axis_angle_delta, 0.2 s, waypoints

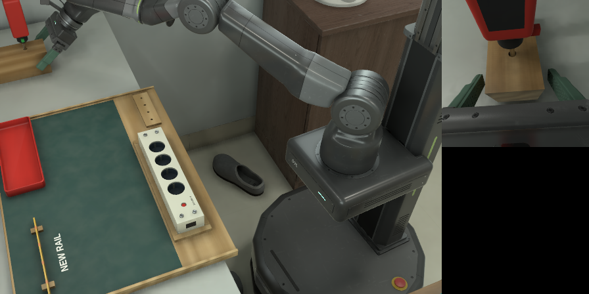R 692 -625 43, 76 -5 -64, -7 -100 0, 100. Camera 789 701 910, -32 -63 -71, -89 45 0

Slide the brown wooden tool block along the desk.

position: 0.0 0.0 0.0; gripper: 6.0
